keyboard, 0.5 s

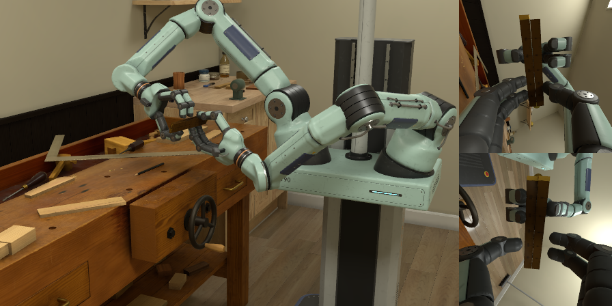R -133 382 1723, 69 42 -58, 32 -91 -27, 44, tips 0 -34 158, 15 33 160, -15 33 160. L -90 386 1768, -69 -42 58, 32 -91 -27, 24, tips 0 24 176, 15 -24 178, -15 -23 178. Camera 1455, 0 26 96, 100 0 0

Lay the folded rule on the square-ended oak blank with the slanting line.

R> x12 thumb 0 6 0 index 0 -6 0 middle 0 -6 0 L> x15
